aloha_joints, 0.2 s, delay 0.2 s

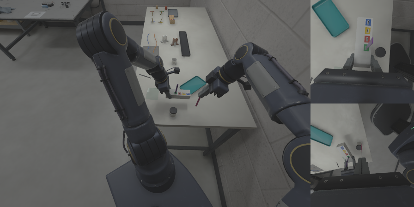R joints -47 62 8 50 3 81 -81, 376 271 260, -28 28 -92, -71 -70 0, 0. L joints 86 15 41 114 1 36 94, 340 442 114, 34 -22 -91, -55 -83 0, 45. Torso joints 536. Camera 10 65 719, 30 49 -82, 85 -52 0
[1.507, 0.266, 0.710, 1.989, 0.018, 0.631, 1.637, 0.41, -0.822, 1.076, 0.140, 0.871, 0.060, 1.415, -1.416, 0.00, 0.536]

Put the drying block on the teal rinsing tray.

[1.576, 0.145, 0.810, 2.193, 0.175, 0.612, 1.387, 0.32, -0.823, 1.109, 0.140, 0.849, 0.057, 1.403, -1.419, 0.00, 0.536]
